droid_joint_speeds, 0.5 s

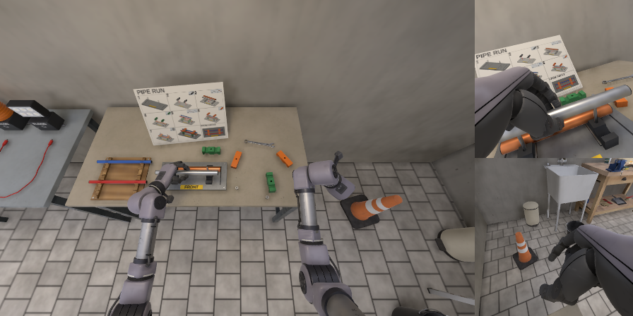R joints 12 1 89 -41 -100 133, 469 -414 152, 44 -25 -86, -63 -77 -10, 26, tips 15 18 124, 23 75 126, 5 44 74, -11 41 66, -27 38 59. L joints -3 10 102 40 -40 -6, 526 229 113, 34 -45 -83, -93 0 -38, 15, tips 14 -33 124, 22 -63 125, 5 -63 125, -12 -43 56, -28 -40 51. Torso joints 608. Base. Head 0 63. Camera 223 0 853, 45 0 -89, 0 -100 0

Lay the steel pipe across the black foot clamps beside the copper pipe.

[0.00, 0.00, 0.00, 0.00, 0.00, 0.00, 0.73, 0.000, 0.000, 0.000, 0.000, 0.000, 0.000, 0.000, 0.000, 0.000, 0.000, 0.000, 0.000, 0.000, 0.000, 0.000, 0.08, -0.04, -0.44, 0.34, 0.24, -0.46, 0.99, 0.000, 0.000, 0.000, 0.000, 0.000, 0.000, 0.000, 0.000, 0.000, 0.000, 0.000, 0.000, 0.000, 0.000, 0.000, 0.000, 0.000, 0.000, 0.000, 0.00, 0.00]
